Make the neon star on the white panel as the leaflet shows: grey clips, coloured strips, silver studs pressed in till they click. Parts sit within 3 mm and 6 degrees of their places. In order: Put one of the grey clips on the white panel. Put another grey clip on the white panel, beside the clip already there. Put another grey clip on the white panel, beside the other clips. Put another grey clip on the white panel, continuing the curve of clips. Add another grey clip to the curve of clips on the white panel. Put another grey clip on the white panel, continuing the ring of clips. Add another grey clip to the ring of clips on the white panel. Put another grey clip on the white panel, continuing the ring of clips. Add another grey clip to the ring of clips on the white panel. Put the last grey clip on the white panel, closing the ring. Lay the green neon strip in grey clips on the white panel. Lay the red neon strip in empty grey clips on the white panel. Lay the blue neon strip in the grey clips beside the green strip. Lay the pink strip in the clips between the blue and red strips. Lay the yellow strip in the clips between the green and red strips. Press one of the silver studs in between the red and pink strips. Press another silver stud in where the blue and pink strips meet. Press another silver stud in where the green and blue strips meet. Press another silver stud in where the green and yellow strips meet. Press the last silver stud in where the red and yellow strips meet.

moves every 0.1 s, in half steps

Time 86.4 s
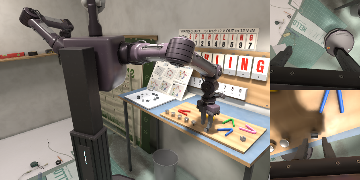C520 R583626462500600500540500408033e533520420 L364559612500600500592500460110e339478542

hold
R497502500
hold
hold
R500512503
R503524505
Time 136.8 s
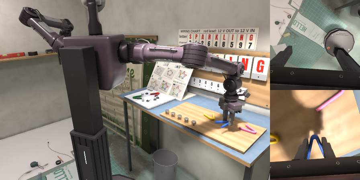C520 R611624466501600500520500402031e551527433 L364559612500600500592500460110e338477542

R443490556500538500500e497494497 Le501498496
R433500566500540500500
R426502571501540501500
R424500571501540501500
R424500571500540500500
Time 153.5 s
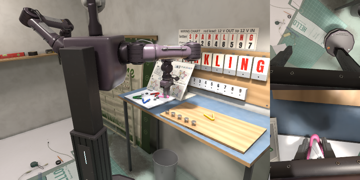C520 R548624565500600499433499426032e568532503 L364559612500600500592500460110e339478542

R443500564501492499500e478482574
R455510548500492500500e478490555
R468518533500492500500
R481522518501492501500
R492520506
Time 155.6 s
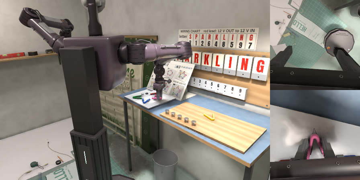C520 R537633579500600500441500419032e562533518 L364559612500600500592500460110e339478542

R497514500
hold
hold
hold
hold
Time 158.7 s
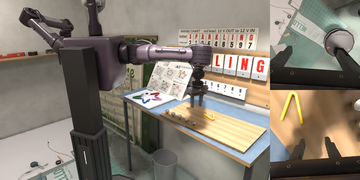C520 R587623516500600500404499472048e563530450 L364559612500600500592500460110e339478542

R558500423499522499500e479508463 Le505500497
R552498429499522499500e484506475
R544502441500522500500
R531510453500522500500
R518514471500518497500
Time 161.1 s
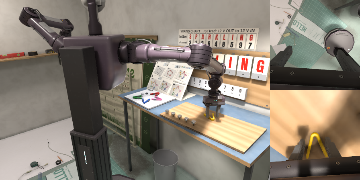C520 R605632495500600500400500500048e560529446 L364559612500600500591500460110e339477542

R496516499
R496512499
hold
hold
R497498500500502500479
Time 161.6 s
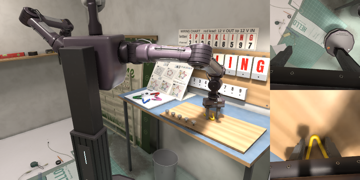C520 R605635495500600500400500500048e561529447 L364559612500600500592500460110e339477542

hold
hold
hold
hold
hold
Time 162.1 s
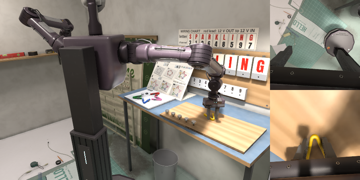C520 R605634495500600500400500501033e561529447 L364559612500600500592500460110e339477542

hold
hold
R496480499500500500492
R494460500500498500500
R485452511500488500500
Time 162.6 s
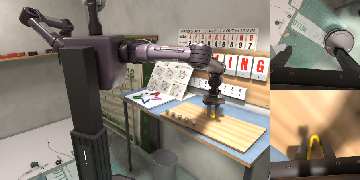C520 R605629496500600500400500499032e560529445 L364559612500600500592500460110e339477542

R473452527500476500500
R460470548500464500500
R447492563500452500500
R439500575499442501500
R434500581499436501500
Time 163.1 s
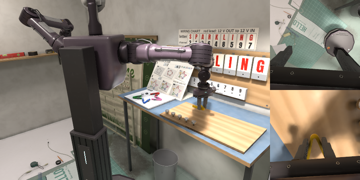C520 R592624512500600499410500457032e562529449 L364559612500600500592500460110e339477542

R431500584500434500500
R431500584501434501500
R433500582501434501500
R433500582500434500500
R431500584501434499500e520500574
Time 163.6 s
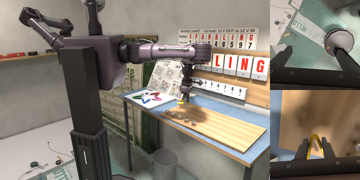C520 R574624535500600499454499411032e568530465 L364559612500600500592500460110e339477542

R431500584500434500500e515498577
R433498582501434501500e511498582
R433500582501434501500e505498585
R434498583501434499500
R431500584500434500500
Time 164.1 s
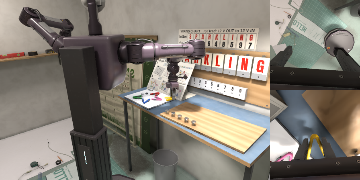C520 R558624556500600500510500400032e570529490 L364559612500600500592500460110e339477542

R431500584501434501500
R433500582501434501500
R433500582500434500500
R433500582501434499500
R433500582501434499500e460492587
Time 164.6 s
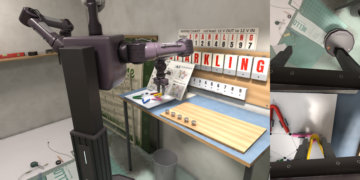C520 R540624579500600499567500426032e563529516 L364559612500600500592500460110e339477542

R433498582500434500500
R431498584501434501500
R433500582501434501500
R433500582501434499500
R433500582501434499500
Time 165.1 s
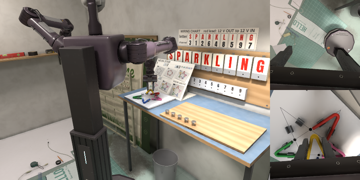C520 R520624605500600499599500487032e545528540 L364559612500600500592500460110e339477542

R438500576500440500500
R446502567501448501500
R458512551503458500500
R471524536501470499500
R483524519500484500500
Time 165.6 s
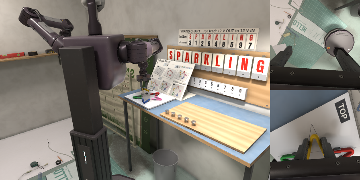C520 R508627619500600499596500527032e524530553 L364559612500600500592500460110e339477542

R491518508501492501500
R496510502
R499504499
hold
hold
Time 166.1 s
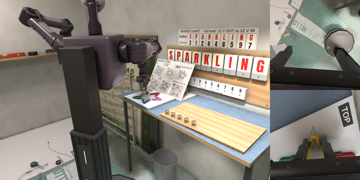C520 R508629620499600500596501529032e523531554 L364559612500600500591500460110e339477542

R497508500
R497516500
R496518499
R496516499
R497516500
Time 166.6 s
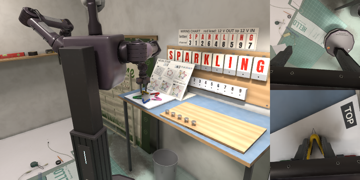C520 R507633620499600500596501529032e521533554 L364559612500600500592500460110e339477542

R499514499
R499508499500500497500
hold
hold
R501502499500500500511
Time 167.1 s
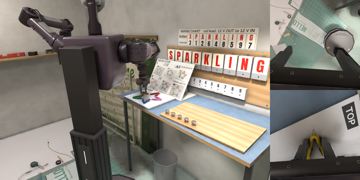C520 R507634620500600500596500529032e520535554 L364559612500600500592500460110e338477542

hold
hold
hold
hold
R497502500
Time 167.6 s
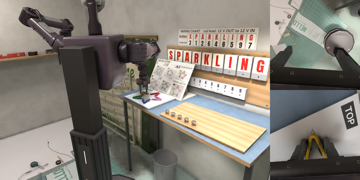C520 R508634620500600500596500529043e520535554 L364559612500600500592500460110e339477542

R496498499
R496482499
R497462497500500500497
R502450483
R509450465
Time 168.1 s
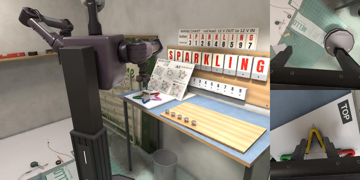C520 R508626618500600500596500529043e525530553 L364559612500600500592500460110e339477542

R518468444500502500500
R522486424e582476450
R526496411e584480441
R527498406e578486436
R527500406
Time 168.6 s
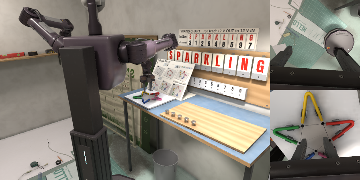C520 R516623595500600500596500528040e546523539 L364559612500600500591500460110e339477542

R528502405499502501500
R528500405
R528502405499502499500
R528502405
R528500405
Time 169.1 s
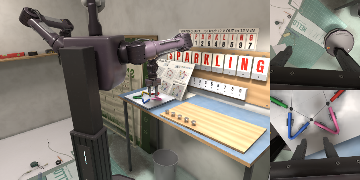C520 R525623569500600500596500526040e562522519 L364559612500600500592500460110e339477542

R528500405
R528502405e535500400
R528502405e526500398
R527500406500502500500
R527500406
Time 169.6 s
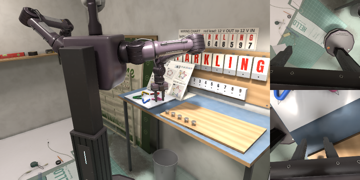C520 R533623543500600501597500526040e570522492 L364559612500600500591500460110e339477542

R528500408
R527500409497502500500
R522502418
R517502438
R511502457
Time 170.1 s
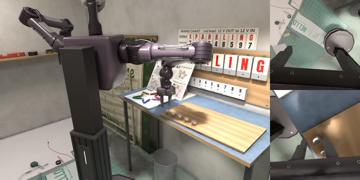C520 R540623523499600500597501525040e567529462 L364559612500600500592500460110e339477542

R506506476
R502514489499502499500
hold
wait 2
R496500499
R497502500
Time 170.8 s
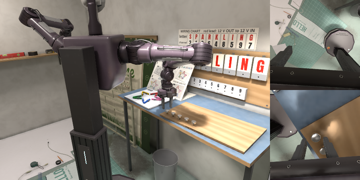C520 R541625520500600499597500524040e566530458 L364559612500600500592500460110e339477542

R499514501
R499526501
R500528500
R500522500
R497512500
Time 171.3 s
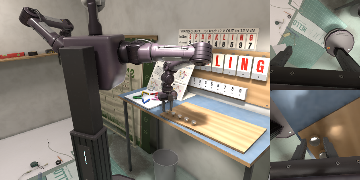C520 R542630520500600499597500524040e567530460 L364559612500600500592500460110e339477542

R497504500
hold
R496500499500498500460
hold
hold
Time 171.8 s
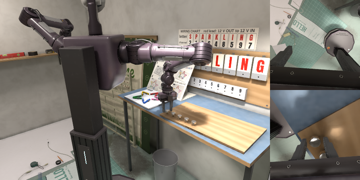C520 R542631520500600499597500525039e567530460 L364559612500600500592500460110e339477542

hold
R497500500
hold
hold
hold
R497480500
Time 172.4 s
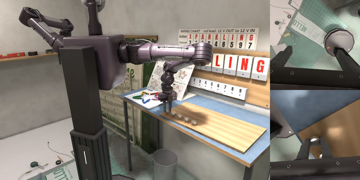C520 R542630520500600499597500525025e567530460 L364559612500600500592500460110e339477542

R497460503
R494452516
R491452535500502500500
R487462560
R482478580500500500500e521486582
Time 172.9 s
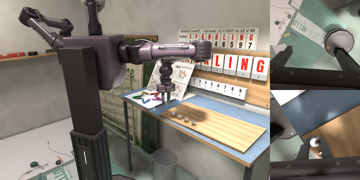C520 R540618530500600500597500524025e568527466 L364559612500600500592500460110e339477542

R480490595e516490600
R478496601e508488603
R478500603
R480500605
R480500605
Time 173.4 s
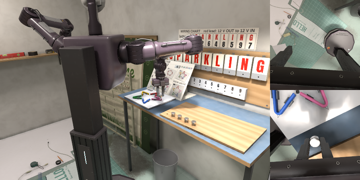C520 R535618558500600499597501524025e569524498 L364559612500600500591500460110e339477542

R480500605
R478502603e469484587
R479500602e459478589
R482498596e459490573
R484504585e461502562
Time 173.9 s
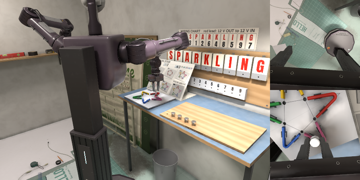C520 R530618586500600499597501524025e559521524 L364559612500600500592500460110e339477542

R488514562
R490522545
R494528522
R496518510
R496510502
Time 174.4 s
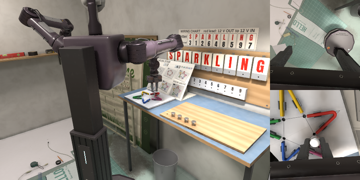C520 R529623595500600500597500524025e552524533 L364559612500600500591500460110e338477542

hold
hold
R496510499
R496520496
R496524496
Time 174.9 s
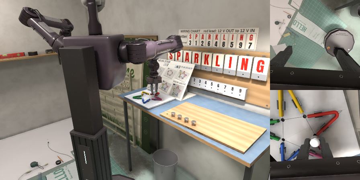C520 R528626595500600500597500524025e552525533 L364559612500600500592500460110e338477542

R497522497
R499518499
R497516500
R496516499
R497516497
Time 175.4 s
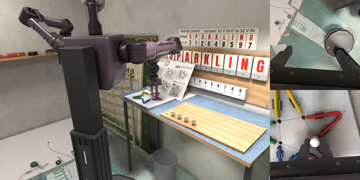C520 R528630595500600500597500524025e551528534 L364559612500600500592500460110e338477542

R499518499
R499522499
R499522499
R497520497
R497512497
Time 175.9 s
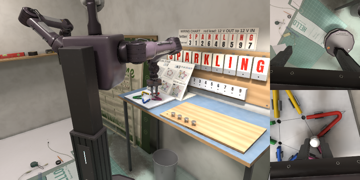C520 R528631595500600500597500524025e551528534 L364559612500600500591500460110e339477542

R497506497
R497504497
hold
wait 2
R497500500
hold
